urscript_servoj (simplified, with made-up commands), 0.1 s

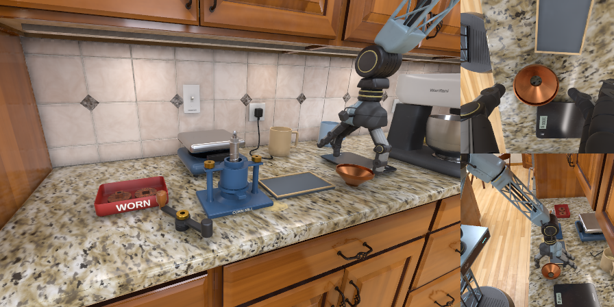R joints 4 24 13 119 -8 35 2, 616 61 1005, 3 1 -100, 98 21 3, 125, tips 0 -76 176, 30 122 159, 0 73 178, -30 125 157. Torso joints 544. Camera 24 553 1234, 94 -15 -31, -16 -99 2
servoj([0.0769, 0.4211, 0.2193, 2.0854, -0.1468, 0.6190, 0.0262])
rq_move(45)
set_thumb([0.000, -0.076, 0.176])
set_index([0.030, 0.122, 0.159])
set_middle([0.000, 0.073, 0.178])
set_ring([-0.030, 0.125, 0.157])
set_torso([0.544])

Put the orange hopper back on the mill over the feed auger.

servoj([0.0848, 0.4244, 0.2149, 2.0861, -0.1503, 0.6143, 0.0178])
rq_move(44)
set_index([0.030, 0.125, 0.156])
set_ring([-0.030, 0.124, 0.157])
